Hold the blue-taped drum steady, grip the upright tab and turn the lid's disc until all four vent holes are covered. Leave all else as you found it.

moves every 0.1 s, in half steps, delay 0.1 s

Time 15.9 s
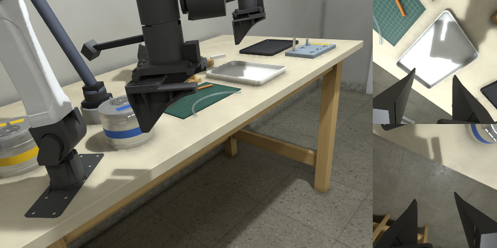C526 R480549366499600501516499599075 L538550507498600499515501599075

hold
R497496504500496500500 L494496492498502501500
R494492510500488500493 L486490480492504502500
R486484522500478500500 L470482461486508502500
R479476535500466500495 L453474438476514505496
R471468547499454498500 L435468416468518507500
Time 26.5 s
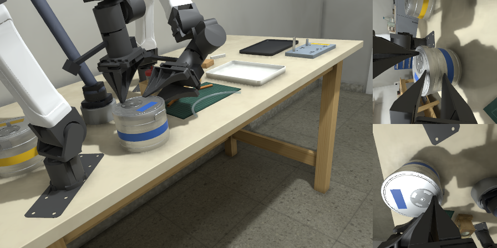C526 R457556413503599512410497543000 L472562422442550436524586545034

hold
R517500512502516495500
hold
hold
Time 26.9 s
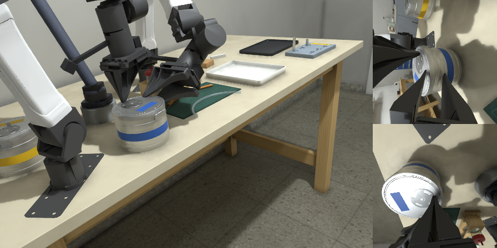C526 R458556413504599511416497554000 L472562422442550436524586545034

hold
R515500513502506495520
hold
R516500510
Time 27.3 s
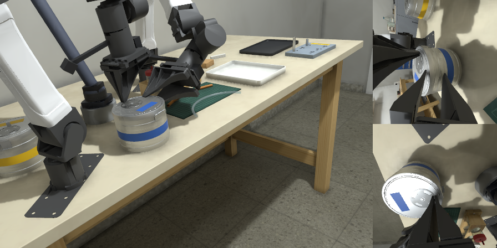C526 R458556414504599511417497555013 L472562422442550436524586545034

hold
R514498507500504496503 L496544529520498495508
R505482491496502497500 L496512529513502498500
R493460472492500502509 L497476530504504505514
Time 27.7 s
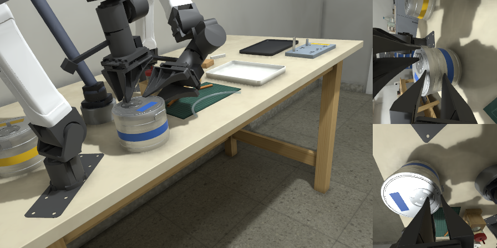C526 R458556414504599511417497556023 L472562422442550436524586545034

R488440466490500503500 L501448544501506506500
R483422464492500502520 L511424555500504504528
R479420466497498499500 L523404558495502503500
R476424467498498496523 L531392552488502499513
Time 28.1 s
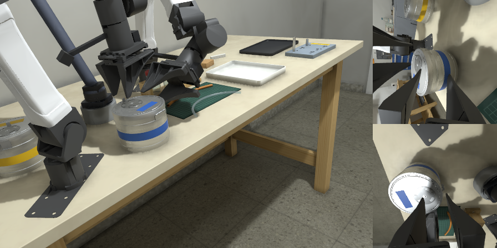C526 R457551412503600509417498556052 L473560426440551438523585548062

R476438467500498496500 L530398543486500498500
R475452470500498496500 L526418536488500499500
R482468476 L513442527
L504462518
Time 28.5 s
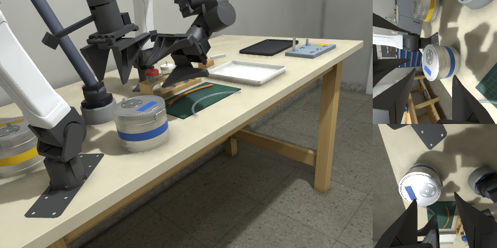C526 R455542409505599511416498554075 L479548432443550435524586544075

R495486489499502498500
L496476506494502501500
hold
hold
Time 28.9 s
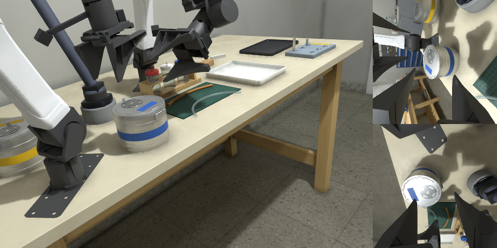C526 R453540407504599511416498554075 L479546434442549435523586545075

hold
hold
hold
hold
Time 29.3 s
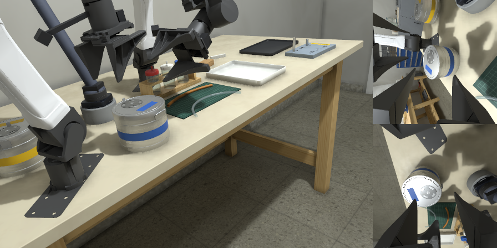C526 R453540407504599510416498554075 L479546434442549435523586545075

hold
hold
hold
hold
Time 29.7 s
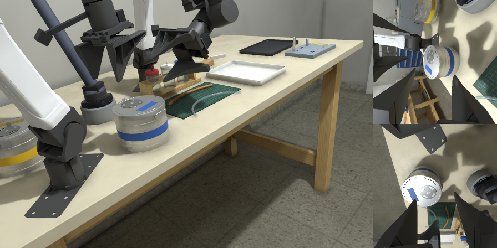C526 R453540407504599510416498554075 L479546434442549435523586545075

done
